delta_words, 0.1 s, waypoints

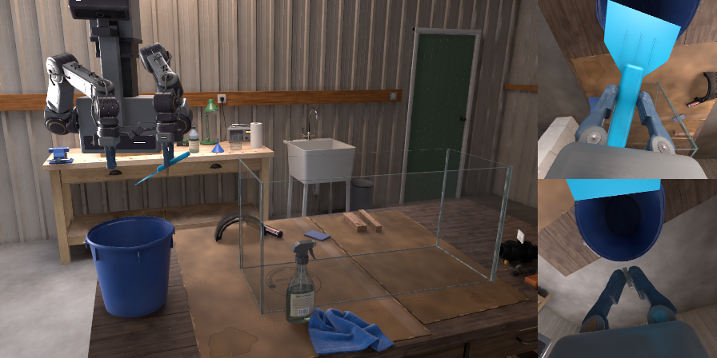R -494 311 1328, -1 100 0, 8 0 -100, 5. L -309 295 1318, 1 100 -1, 8 1 100, 26. Base. Camera 805, 0 26 97, 100 -1 0

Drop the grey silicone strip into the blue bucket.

R right 10 down 130 away 10 tipaway 0 open 2 L right 68 down 34 away 40 cw 5 tipright 4 close 26 B500499500
